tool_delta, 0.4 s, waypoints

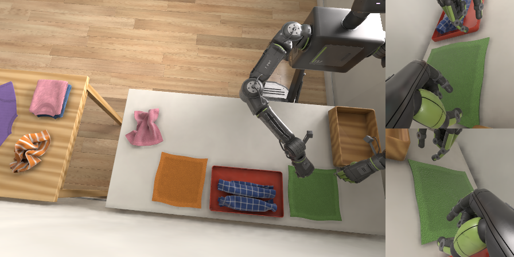R 513 1037 119, 6 100 0, 73 -4 -68, 19, tips 15 23 124, 15 70 125, 6 43 74, -10 40 66, -22 39 60. L 708 1036 99, -4 100 0, 85 4 52, 18, tips 15 -24 124, 15 -70 125, 6 -43 75, -10 -41 66, -21 -39 60. Base. Camera 1125, 0 96 29, 100 0 0

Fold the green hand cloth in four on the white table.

R515506517505498445501t500500500i500500500m500500499r500500500l500500500 L504508517496500554501t500500500i500500500m499500500r500500499l501500500 B500500500
